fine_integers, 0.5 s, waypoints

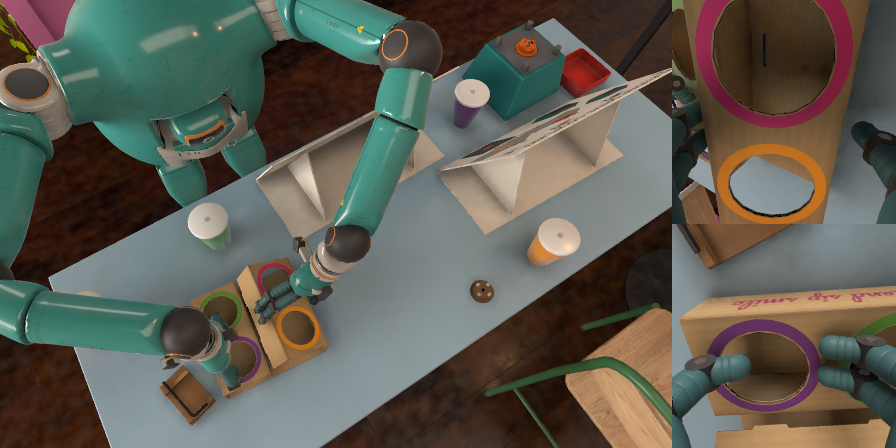R 554 -146 813, -1 5 -100, -100 6 1, 46, tips 0 -32 130, 12 31 130, -12 31 131. L 529 -1 825, -3 -52 -85, 5 85 -52, 109, tips 0 62 146, 12 -64 146, -12 -64 146. Base. Camera 786 -31 1706, -38 20 -90, 48 88 -1
55436,-14574,81272,-21307,22639,656,4561,0,-3181,12962,1151,3103,13035,-1152,3078,13093,52949,-111,82498,-906,-30068,8524,10870,0,6179,14564,1152,-6407,14598,-1152,-6395,14612,0,0,0

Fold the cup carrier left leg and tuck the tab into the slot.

55369,-14591,80315,-21225,22576,643,4957,0,-3171,12960,1152,3890,13576,-1152,3139,13107,53077,395,81039,-895,-30713,5727,9191,0,6151,14547,1152,-5680,14697,-1151,-5791,14716,-11,4,2
